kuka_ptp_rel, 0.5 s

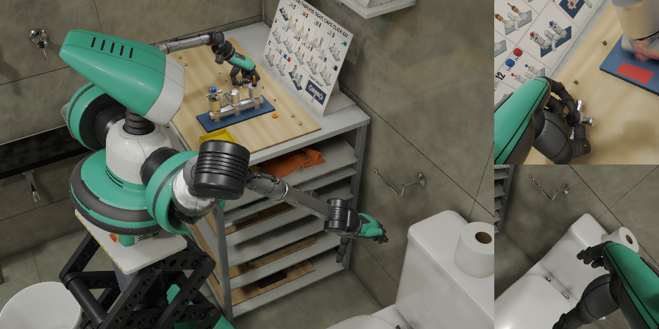R joints 24 147 -51 128 -2 12 124, 361 -468 933, 0 0 -100, 100 0 0, 96, tips 15 -12 123, 21 106 124, 4 106 125, -13 107 122, -28 104 102. L joints 98 46 -101 47 125 -52 -48, 679 366 849, 0 0 -100, -80 60 1, 11, tips 18 -29 107, 18 -64 109, 6 -45 63, -10 -43 56, -22 -42 51. Torso joints 202. Base. Camera -407 -1041 2045, 45 59 -67, 77 -63 -4

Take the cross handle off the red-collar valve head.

R: PTP_REL {A1 0.12, A2 0.10, A3 -0.03, A4 0.01, A5 0.01, A6 0.11, A7 0.00}
L: PTP_REL {A1 6.86, A2 1.70, A3 -1.87, A4 4.40, A5 0.18, A6 -4.99, A7 0.64}
L: GRIP(16.3)
L: SET_thumb({thumb_x -1.0, thumb_y 2.7, thumb_z 0.1})
L: SET_index({index_x 0.0, index_y -3.8, index_z 0.3})
L: SET_middle({middle_x 0.0, middle_y 1.0, middle_z 5.1})
L: SET_ring({ring_x 0.1, ring_y 1.3, ring_z 2.3})
L: SET_little({little_x -0.7, little_y 0.1, little_z 2.1})
